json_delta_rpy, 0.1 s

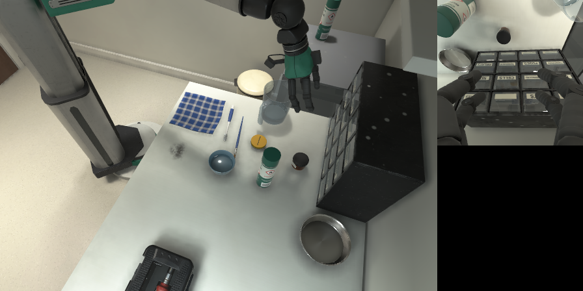R 529 -794 305, 28 -33 -90, 72 69 -3, 78, tips 18 -47 147, 18 46 147, -18 46 147, -18 -46 147. Camera 75 -1172 851, 24 50 -83, 91 -42 0

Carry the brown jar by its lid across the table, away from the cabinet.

{"arm": {"position": {"x": 0.5, "y": -11.7, "z": -0.5}, "rotation": {"roll": 0.4, "pitch": -0.2, "yaw": -0.8}}}
